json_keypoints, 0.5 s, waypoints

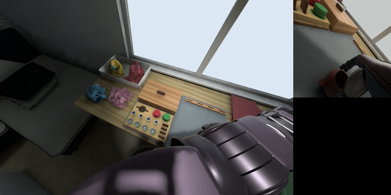R 93 -418 786, 1 0 -100, 96 -28 1, 70, tips 13 -3 104, 20 78 107, 5 81 105, -8 34 56, -18 33 51. Base. Head -21 57. Camera 114 -28 1509, 51 -19 -84, -35 -94 0
{"arm": {"points": [92.0, -417.5, 906.4, 49.8, -404.9, 786.0, 135.9, -430.4, 786.7], "thumb": [12.6, -2.9, 104.2], "index": [19.9, 77.9, 107.4], "middle": [5.3, 81.2, 105.2], "ring": [-8.4, 33.7, 55.8], "little": [-18.3, 32.7, 50.6]}, "base": [0.0, 0.0, 0.000], "head": [-0.359, 1.001]}

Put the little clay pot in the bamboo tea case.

{"arm": {"points": [92.5, -417.7, 904.5, 50.6, -405.3, 784.2, 135.9, -430.5, 784.8], "thumb": [12.6, -3.6, 104.5], "index": [20.1, 80.0, 106.0], "middle": [4.9, 81.5, 105.3], "ring": [-7.7, 33.7, 55.4], "little": [-18.1, 32.7, 50.6]}, "base": [-0.1, -0.2, 0.000], "head": [-0.357, 1.001]}
